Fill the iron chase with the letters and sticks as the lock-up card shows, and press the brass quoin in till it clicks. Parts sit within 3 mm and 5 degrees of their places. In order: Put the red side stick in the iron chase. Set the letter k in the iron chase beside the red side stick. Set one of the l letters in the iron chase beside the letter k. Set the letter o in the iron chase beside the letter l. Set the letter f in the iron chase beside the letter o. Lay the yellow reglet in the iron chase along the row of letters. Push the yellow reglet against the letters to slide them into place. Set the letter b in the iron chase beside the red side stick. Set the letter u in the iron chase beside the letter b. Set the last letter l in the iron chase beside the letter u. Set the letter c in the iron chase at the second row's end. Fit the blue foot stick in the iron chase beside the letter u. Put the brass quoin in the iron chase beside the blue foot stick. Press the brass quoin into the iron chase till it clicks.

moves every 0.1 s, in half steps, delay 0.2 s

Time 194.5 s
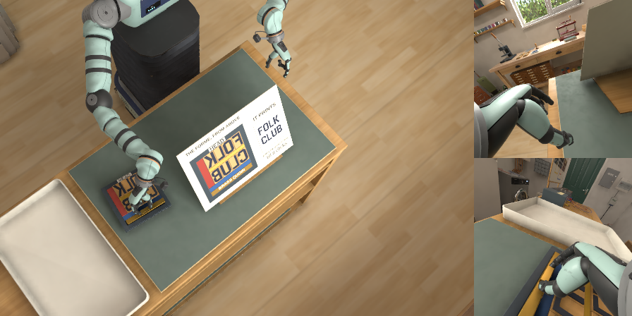C571 R441941354526591468416505445017t513519604i512559606m505538553e402904440 L559917480478591464415500552041t512497604i512423605m505464562e567902577

Rt501506499i501494499m500500501
R495496502t500504499i500496499m500499502
R492496499m500499503
R494498500497500501500t500503499i500497499m500499503
R499502504496500505500t501505499i501495499m500500503
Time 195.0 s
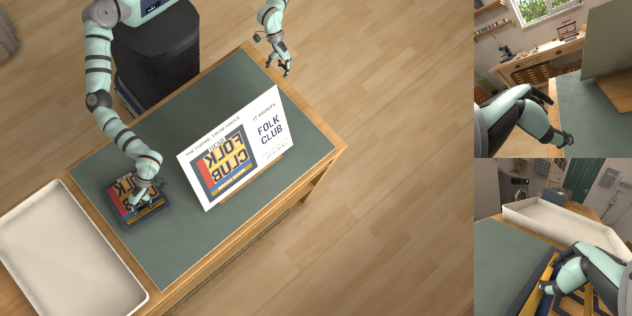C571 R441941354526591468416505445017t513518605i513559606m505537554e402904440 L559917480478591464415500552041t512497604i512423605m505464562e567902577

R500504504495500507500t501511498i501492498
R502504505496500505500t502517496i502486496m500501500
R502502505t503524493i503479493m500500498
hold
R498494506t502522494m500500498
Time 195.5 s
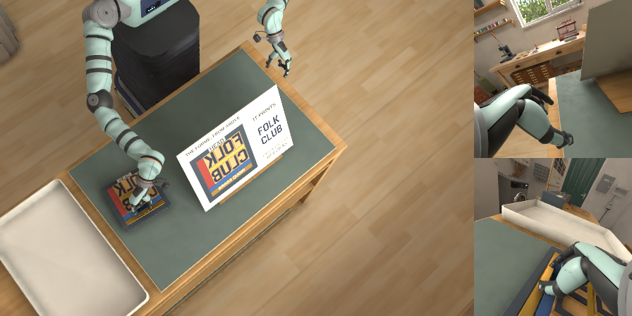C571 R441943353523591465416500445016t513519604i513558605m505537557e403905441 L559917480478591464415500552041t512497604i512423605m505464562e567902577

Rt502520495i503481494m500500498
Rt502518495i503482495
R499496504t501513497i501487497m500501498
R499506504t501510498i501490498
R499516504t501508498i501492498
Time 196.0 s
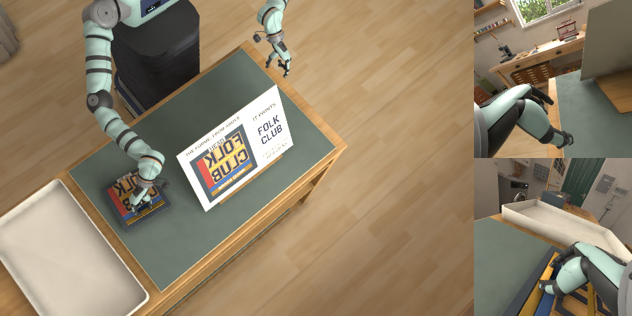C571 R441943354523591465416500445016t513520604i513558605m505537554e403905441 L559917480478591464415500552041t512497604i512423605m505464562e567902577

R499522504t501506499i501494499
R499526502t499507499i500492498m500499501
R500528500t499513497i501486496m500499502
Rt500523493i502476492
R498526499t501533486i504466485
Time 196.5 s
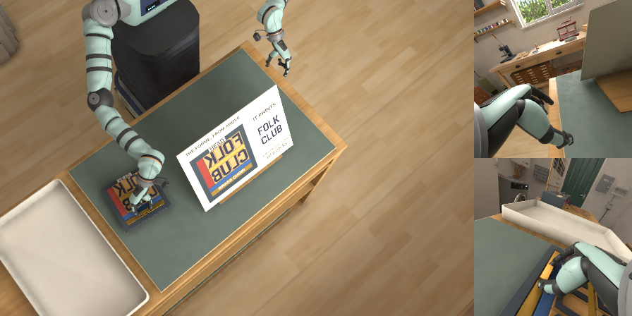C571 R441944354523590464416499445016t515520604i514560605m505538553e403906441 L559917481478590464415500552041t512497604i512423605m505464562e566902577

Rt502537483i505462482m500501499
R498526499504500501500i505462481
Rt502535484i505464483
R498524499t501530488i504468487m500500499
R498514499t500523492i503474491
R498504499t499518495i502479494
R498496499t498513497i500484496
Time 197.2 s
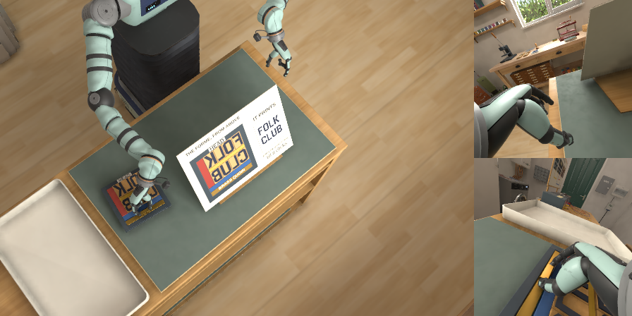C571 R441944354522590464417498445015t516522604i514560605m505538553e404906441 L559917481478590464415500552041t512497604i512423605m505464562e566902577

R498490499500500500500t498512497i497485496
R499488502t499512497i499488497
Rt501509498i500491498
R498490506
Rt502513497i502488497
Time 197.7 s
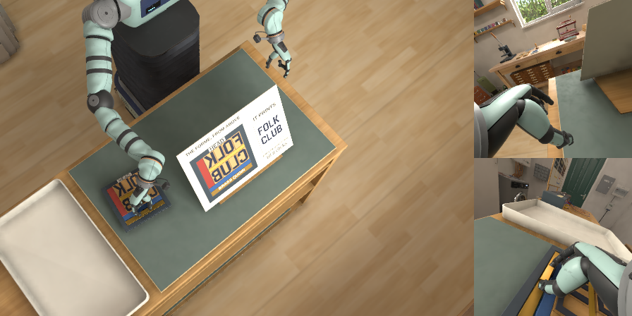C571 R441943353522591465417499445016t514520604i513559605m505538553e403906441 L559917480478591464415500552041t512497604i512423605m505464562e567902577

hold
Rt502514497i502487497
Rt502516496i502485496
Rt502517496i502484496
hold
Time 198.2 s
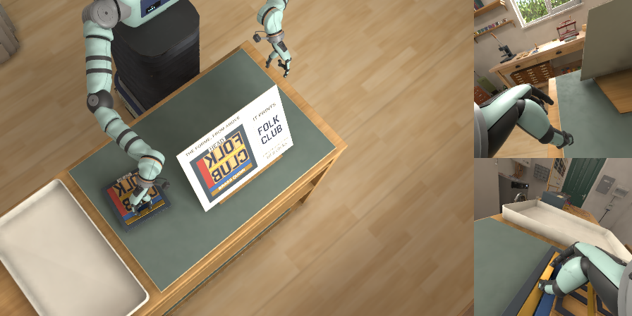C571 R441943354522591465417499445016t514520604i513559605m505538553e403905441 L559917480478591464415500552041t512497604i512423605m505464562e567902577

Rt502515496i502485496
Rt501513497i501487497
R499490504t501512497i501488497
R499486504t501511498i501489498
R499480504t501509498i501490498
R499478504t501508498i501491498e505486498
R499478504t501507499i501493499
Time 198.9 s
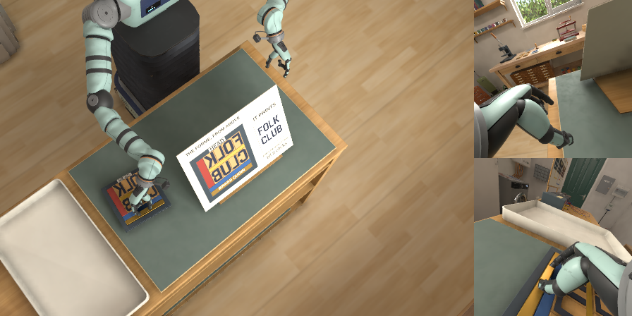C571 R441942354522591465417499445016t514520605i512560605m505538553e403905441 L559917480478591464415500552041t512497604i512423605m505464562e567902577

R500478504t501505499i501495499m500500501
Rm500499502
R500492504
Rt501507499i501494499m500500502
Rt501510498i501491498
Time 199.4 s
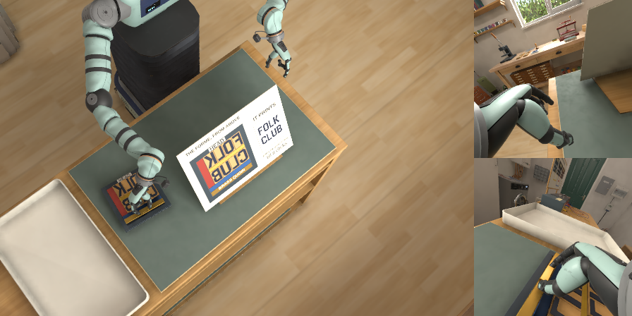C571 R441938354522591465417499445017t514519605i512560606m505537554e403903440 L559917480478591464415500552041t512497604i512423605m505464562e566902577

Rt501511498i502490498m500500499
Rm500500498
Rt501509498
Ri501491498
Rt501508498
